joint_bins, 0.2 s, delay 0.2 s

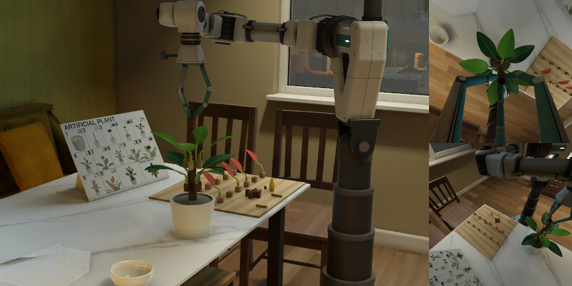R joints 92 39 -83 99 -87 97 5, 491 -95 377, 0 2 -100, -57 -82 -2, 18, tips 0 -13 199, 15 9 199, -14 8 199. Torso joints 460. Base. Camera 656 1736 698, -13 -97 -22, -99 13 1

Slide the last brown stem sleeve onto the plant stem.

128 128 128 128 128 128 128 5 128 128 128 128 128 128 128 128 128 128 128 128 128
